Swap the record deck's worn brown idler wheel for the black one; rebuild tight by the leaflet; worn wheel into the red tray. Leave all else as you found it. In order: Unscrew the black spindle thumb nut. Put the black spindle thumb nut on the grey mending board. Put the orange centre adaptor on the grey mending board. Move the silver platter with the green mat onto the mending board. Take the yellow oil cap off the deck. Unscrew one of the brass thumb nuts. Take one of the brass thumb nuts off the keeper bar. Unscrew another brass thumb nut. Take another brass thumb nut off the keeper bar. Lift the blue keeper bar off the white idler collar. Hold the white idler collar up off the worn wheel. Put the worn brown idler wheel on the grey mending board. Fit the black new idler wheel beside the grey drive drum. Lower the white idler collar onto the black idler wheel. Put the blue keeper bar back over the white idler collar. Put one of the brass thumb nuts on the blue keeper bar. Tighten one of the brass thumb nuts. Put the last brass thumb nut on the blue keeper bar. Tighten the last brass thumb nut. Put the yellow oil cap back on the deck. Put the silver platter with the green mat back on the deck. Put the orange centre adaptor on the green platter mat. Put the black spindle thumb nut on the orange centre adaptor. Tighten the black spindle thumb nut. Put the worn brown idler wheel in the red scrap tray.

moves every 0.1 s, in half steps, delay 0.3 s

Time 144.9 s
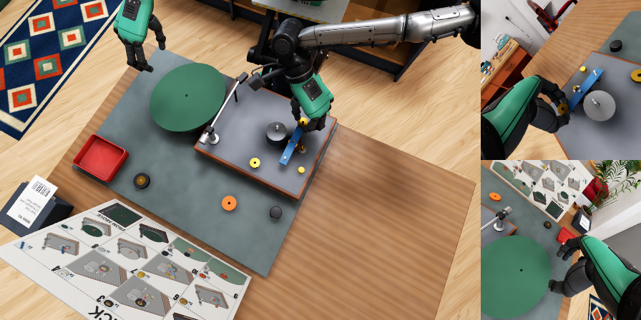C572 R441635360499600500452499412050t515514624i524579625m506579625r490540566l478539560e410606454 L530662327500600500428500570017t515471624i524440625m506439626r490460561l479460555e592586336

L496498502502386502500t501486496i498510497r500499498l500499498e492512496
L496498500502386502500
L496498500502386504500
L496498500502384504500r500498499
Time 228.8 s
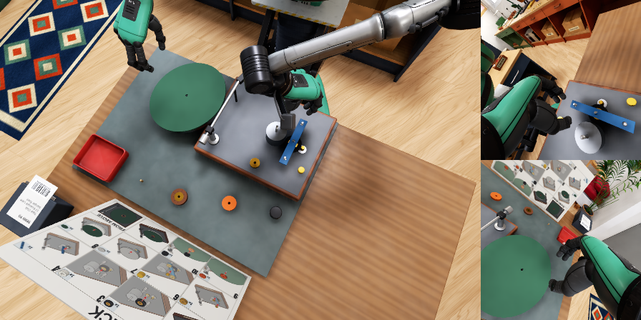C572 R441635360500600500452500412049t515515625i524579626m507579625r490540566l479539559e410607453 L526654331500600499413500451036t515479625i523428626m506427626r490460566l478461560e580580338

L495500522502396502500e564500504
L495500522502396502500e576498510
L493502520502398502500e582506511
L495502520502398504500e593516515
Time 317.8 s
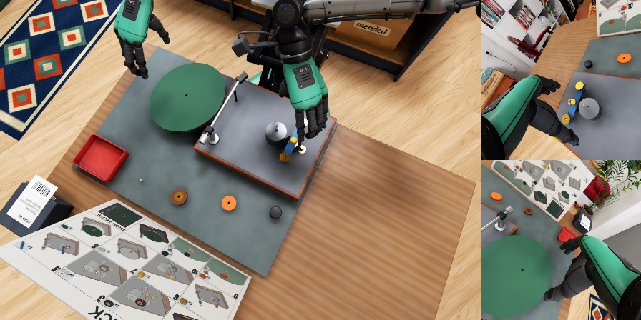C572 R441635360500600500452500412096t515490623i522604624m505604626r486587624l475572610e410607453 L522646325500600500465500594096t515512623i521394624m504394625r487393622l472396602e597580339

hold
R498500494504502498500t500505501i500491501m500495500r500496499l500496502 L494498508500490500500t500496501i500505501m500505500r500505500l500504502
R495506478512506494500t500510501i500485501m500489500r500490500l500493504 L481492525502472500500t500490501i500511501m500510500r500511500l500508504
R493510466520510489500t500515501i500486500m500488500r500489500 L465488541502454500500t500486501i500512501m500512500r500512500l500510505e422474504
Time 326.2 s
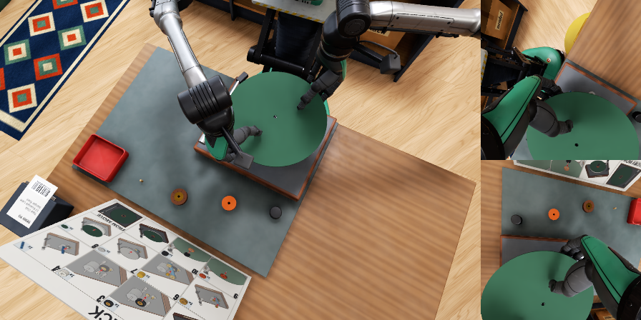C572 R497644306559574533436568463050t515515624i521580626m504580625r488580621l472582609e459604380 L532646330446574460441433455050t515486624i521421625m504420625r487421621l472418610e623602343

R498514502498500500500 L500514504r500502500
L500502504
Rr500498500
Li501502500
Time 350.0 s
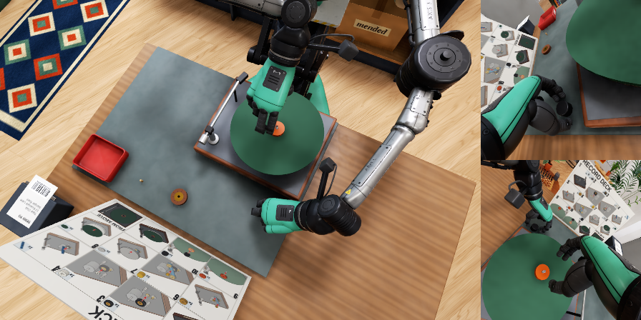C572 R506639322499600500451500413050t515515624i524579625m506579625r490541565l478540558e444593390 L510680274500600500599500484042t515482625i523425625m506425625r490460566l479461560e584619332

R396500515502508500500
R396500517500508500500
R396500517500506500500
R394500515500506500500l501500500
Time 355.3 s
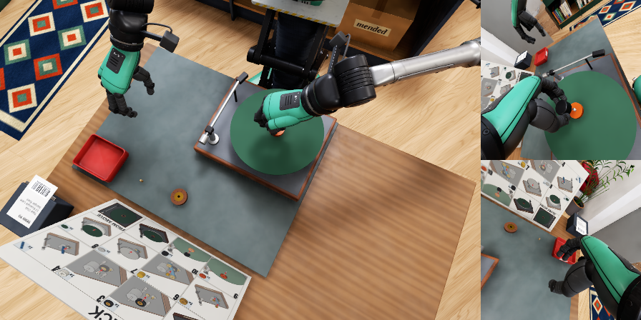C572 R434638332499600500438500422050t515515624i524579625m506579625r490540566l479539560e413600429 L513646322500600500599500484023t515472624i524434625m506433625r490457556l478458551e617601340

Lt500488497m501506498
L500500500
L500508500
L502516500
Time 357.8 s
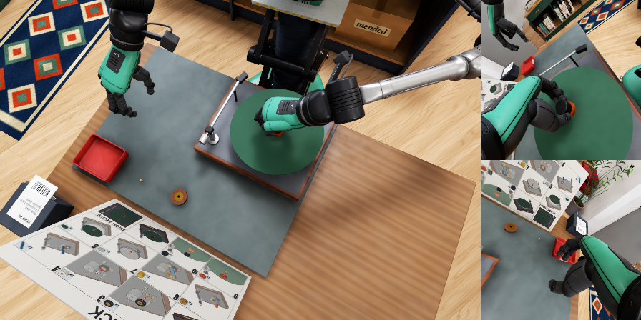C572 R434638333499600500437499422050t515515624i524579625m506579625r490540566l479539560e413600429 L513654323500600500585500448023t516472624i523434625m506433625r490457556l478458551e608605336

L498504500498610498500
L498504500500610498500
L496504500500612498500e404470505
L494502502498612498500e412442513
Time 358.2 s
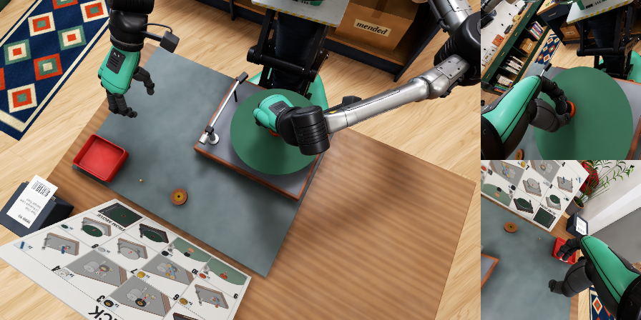C572 R434638332499600500438500422050t515515624i524579625m506579625r490540566l479539560e413600429 L513654322499600500524500403023t516472624i523434625m506434625r490457556l478458551e588607331

L494502502496610498500e425422522
L494502502496610498500e435416530
Re502490500 L494502502498610500500t497484495m500507497e451428532
L494502502498612500500
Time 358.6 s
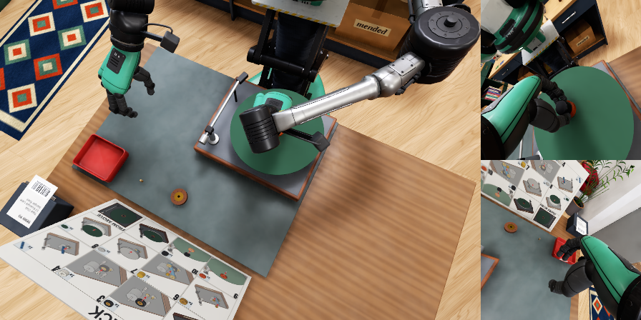C572 R434638332499600500438500422050t515515624i524579625m506579625r490540566l479539560e413601429 L513654322499600501457500410023t517472624i523434625m506434625r490457556l478458551e575601332

L492500504498612500500
L492500504498610500500t496486496i499508498e501454518
L492500504498610500500e517448517
L494500506496612500500m500510497e532458511
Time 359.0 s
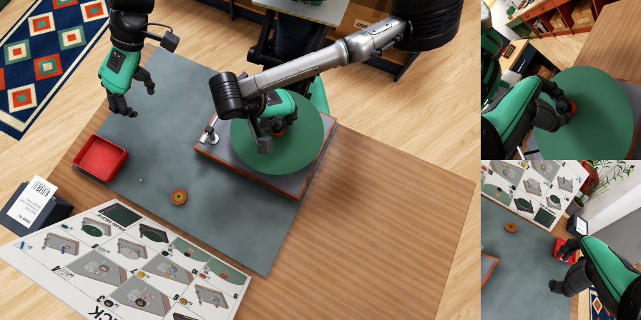C572 R434638332499600500438499422050t515515624i524579625m506579625r490540566l479539560e413599429 L513654322500600500406500466023t517471624i523433625m506433624r490457556l478458551e565587337

L494500506498612500500
L494500506498610500500
L494498506498610502500
L494498506498612502500
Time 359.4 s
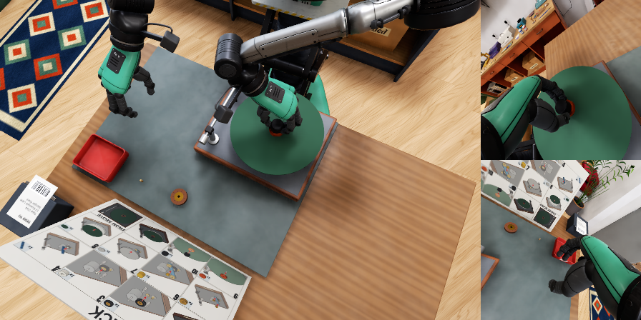C572 R434638332499600500438500422050t515515624i524579625m506579625r490540566l479539560e413600429 L513654322501600500413501550023t515470624i524433625m507432625r490457556l478458551e571578340

L496498504500612500500t501487496m499512496
L496498504500612500500
L498498504498610502500
L498498504498604502500t503486496m500511497
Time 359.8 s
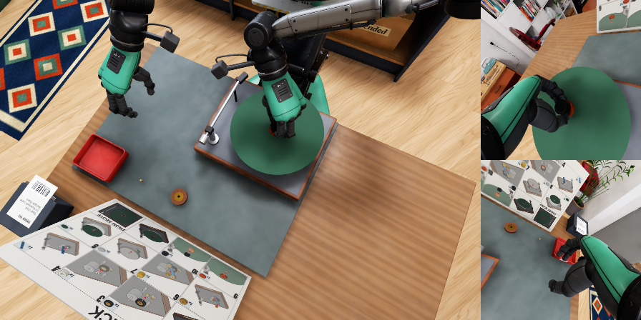C572 R434638332499600500438500422050t515515624i524579625m506579625r490540566l479539560e413600429 L513654323501600500474501596023t512470624i523433625m507431625r490457556l478458551e588576340

L498498504498568502500
hold
hold
hold
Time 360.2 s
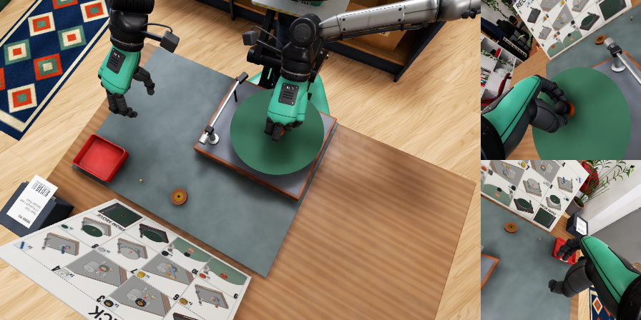C572 R434638332499600500438500422050t515515624i524579625m506579625r490540566l479539560e413600429 L513655323501600500545500589023t513472624i523435625m506433625r490457556l478458551e607581341

L496496504t502488498i500504499m500507498
L496496502502496502500t501496499i500501499m500503499
L496494502502486502500t500501500i500499500m500499500e484484503
L496494502500472500500t500501500i500499500
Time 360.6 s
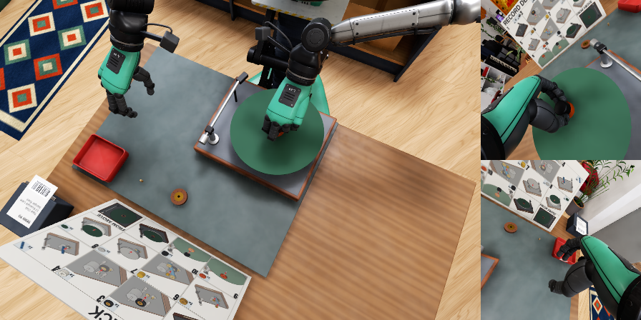C572 R434638332499600500438500422050t515515624i524579625m506579625r490540566l479539560e413600429 L513655323500600499549500587023t513472624i523435625m506433625r490457556l478458551e608582341

L496492500500450500500t501501500i500498500m500499500
L498494500502430500500t501502500i500497500m500499500
L500496500502412500500t501506499i500494500m500495499r500501501l500501501
L500500500502398500500t501506500i500494500m500494499r500500503
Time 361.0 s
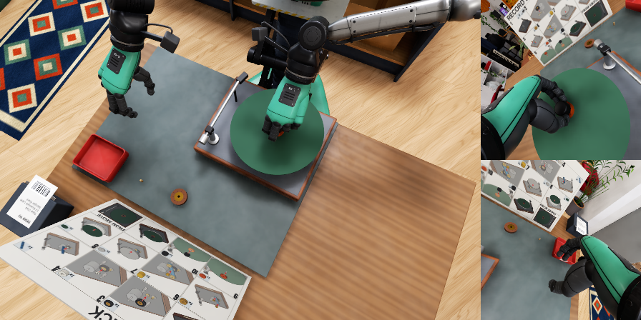C572 R434638332499600500438500422050t515515624i524579625m506579625r490540566l479539560e413600429 L513654323500600500541500591027t513474624i524434625m506431625r490457556l478458551e606580341

L498500500500392500500r500501504l500501504
R500500500 L500500502502390498500t501502500m501499500r500503505e402502499
L500500502502390498500r500502506l501501506
L502500500502390498500t501500500
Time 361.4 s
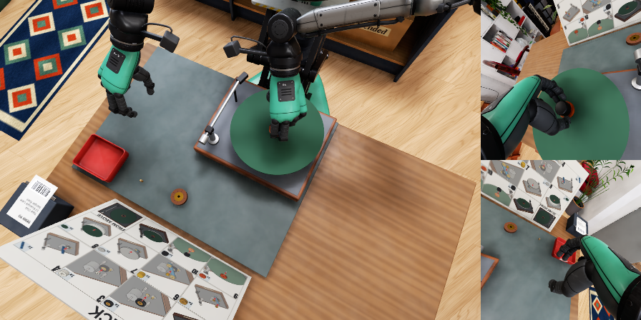C572 R434638332499600500438500422050t515515624i524579625m506579625r490540566l479539560e413600429 L512653323499600500474499597039t514480624i524427625m506425625r490457558l478459552e585577339

L502500500502390500500r500499503l501501504e434508508
L500500500502390500500r500500502l500500502
L500498500500390500500e458516503
L502502500502392500500
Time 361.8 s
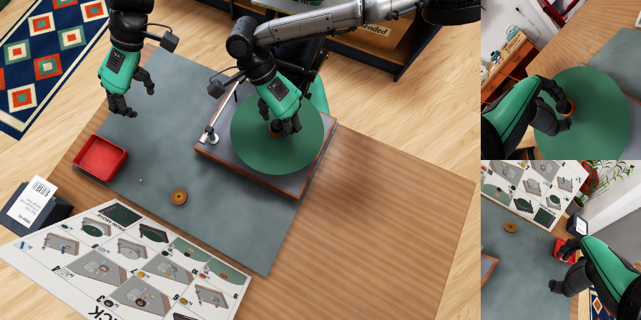C572 R434638332499600500438500422050t515515624i524579625m506579625r490540566l479539560e413599429 L512653323500600500414500551040t515481624i524426625m507425625r490459564l479461558e569579340

L502500500502392500500
L502500500502392500500
L502500498502392500500e522520487
L502500498502392502500
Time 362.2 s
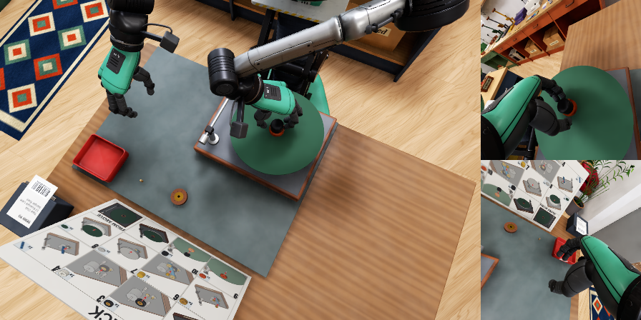C572 R434638332499600500438500422050t515515624i524579625m506579625r490540566l479539560e413600429 L512653323500600500403500475040t515480624i524426625m507425625r490460566l478461559e564583339

L502500498502392502500
L502500500502392502500
L502498500500392502500
L502498498500392502500
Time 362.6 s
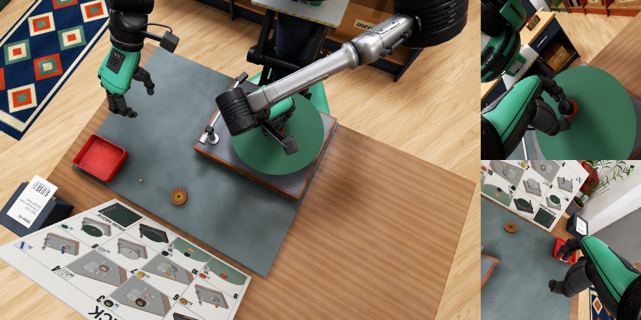C572 R434638332499600500438500422050t515515624i524579625m506579625r490540566l479539560e413600429 L512653323501600500448500414040t515480624i524426625m507425625r490460566l478461559e570587336

L502498500500392502500
L502498500502392504500
L502498500500392504500e607488521
L502498500500390502500e603496525
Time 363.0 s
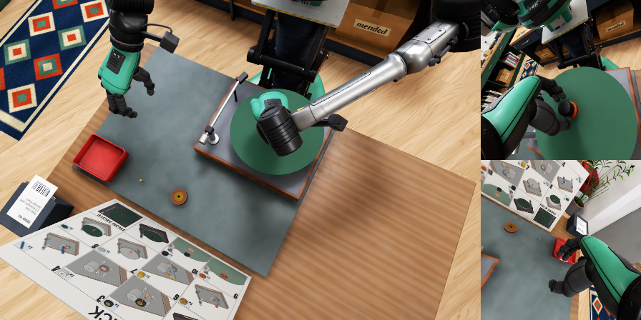C572 R434638332499600500438500422050t515515624i524579625m506579625r490540566l479539560e413600429 L512654323501600500513500401040t515480624i524426625m507425625r490460566l478461559e583586335

L502498502500390502500e597500529
L500498502500400504500
L498494502498436506500e541482525
L498496504
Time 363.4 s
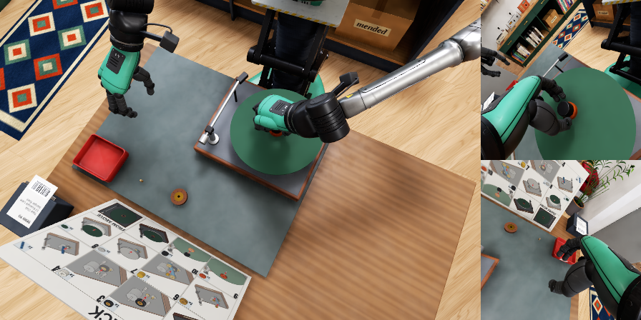C572 R434638332499600500438500422050t515515624i524579625m506579625r490540566l479539560e413600429 L513654323502600501585499447040t515480624i524426625m507425625r490460566l478461559e607584340

L498500502
L500500500500500500500
L500500500
hold
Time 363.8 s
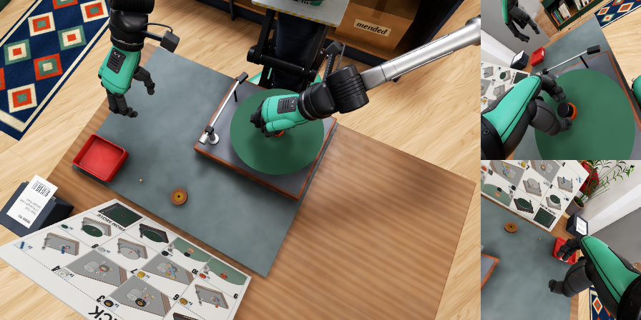C572 R434638333499600500438500422050t515515624i524579625m506579625r490540566l479539560e413600429 L512653323499600500599501483040t515480624i524426625m507425625r490460566l478461559e612582343

Lt500498500i500502500m500502500
Lt500496500i500504500m500504500
Lt500496500
Lt500501500i500504500m500504500
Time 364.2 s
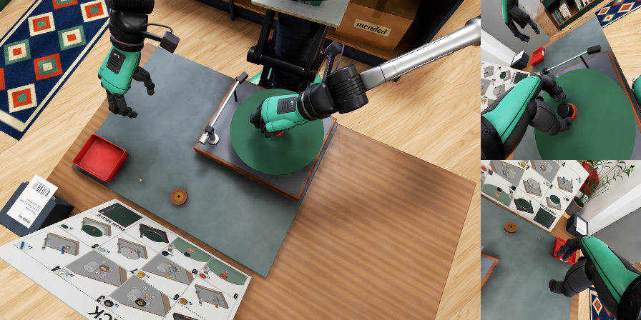C572 R434638332499600500438500422050t515515624i524579625m506579625r490540566l479539560e413600429 L512654323499600501599501483040t515480624i524426625m507425625r490460566l478461559e612582343

Li500504501m500504501
Lm500504501
Li500505500m500504500
Li500507500m500506500
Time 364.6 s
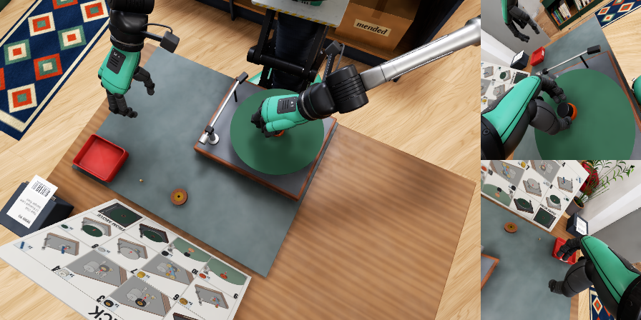C572 R434638332499600500438500422050t515515624i524579625m506579625r490540566l479539560e413600429 L513654323499600500599501483034t515480624i524431625m507430625r490460566l478461559e612582343

Li500506500m500505500
Li500506500m500505500
Lt500496500i500503499m500501499
Lt501491499i499505498m499503498r500500499l501500499
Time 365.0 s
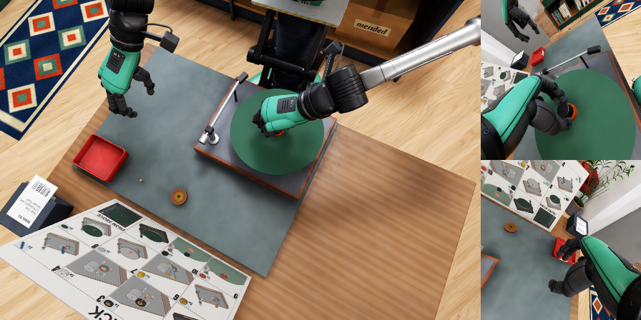C572 R434638332499600500438500422050t515515624i524579625m506579625r490540566l479539560e413600429 L512654323499600500599501483030t515481624i524436626m507435625r490460566l478461559e612582343

Lt501485497i499507497m499506497r500500497l501500497
Lt501485497i498508497
L502498500500508500500t501485497i498510497m500508497r500500497l501500497
L502500500498542498500r500500497l500500498
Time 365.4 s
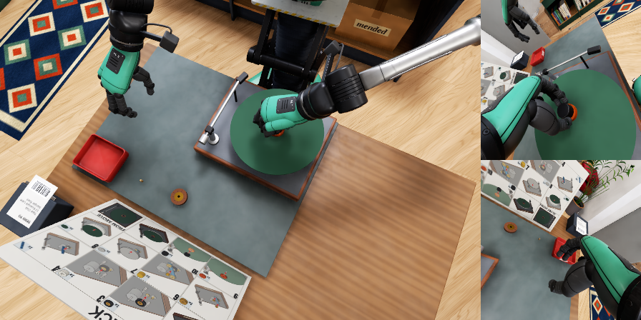C572 R434638332499600500438500422050t515515624i524579625m506579625r490540566l479539560e413600429 L512654323500600500599501483026t515479624i524439626m506437625r490460565l479461559e612582343

L502500500496582498500l500500498
L502500498498604498500t500486497r500500497l500500498
L502502498500610500500
L502502498500610500500r500499497l500499498
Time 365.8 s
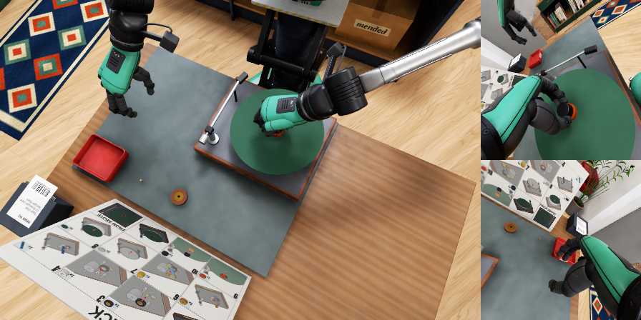C572 R434638332499600500438500422050t515515624i524579625m506579625r490540566l479539560e413600429 L512654323500600500596500472025t515478624i524439626m506437625r490460562l479461556e611584342

L502502498498610500500
L500502496498610498500e400510489
L500502496498612498500r499499498l500499499
L500502496498612498500
